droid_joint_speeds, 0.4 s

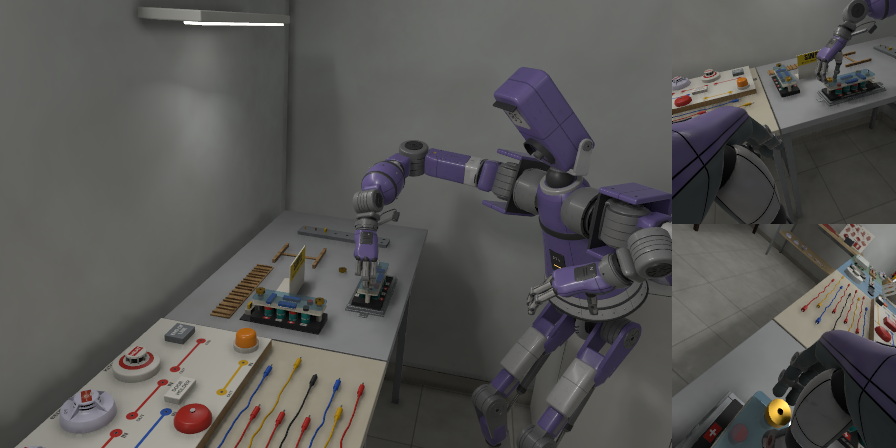R joints 129 62 -114 101 113 -41 -34, 519 -210 909, 0 1 -100, 50 87 1, 33, tips 15 23 125, 24 70 125, 6 71 126, -10 40 66. L joints 117 96 -75 115 129 -73 -13, 361 297 1062, -27 -32 -91, -76 64 0, 96, tips 15 12 123, 21 -106 124, 4 -106 125, -13 -107 122. Torso joints 400. Base. Camera 1233 985 1582, -42 -84 -35, -90 43 5

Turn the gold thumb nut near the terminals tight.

[-0.35, -0.56, 0.43, -1.03, 0.75, -1.41, -2.21, 0.66, 0.000, 0.000, 0.000, 0.000, 0.000, 0.000, 0.000, 0.000, 0.000, 0.000, 0.000, 0.000, 0.00, 0.00, 0.00, 0.00, 0.00, 0.00, 0.00, 0.00, 0.000, 0.000, 0.000, 0.000, 0.000, 0.000, 0.000, 0.000, 0.000, 0.000, 0.000, 0.000, 0.000, 0.000, 0.000, 0.000]
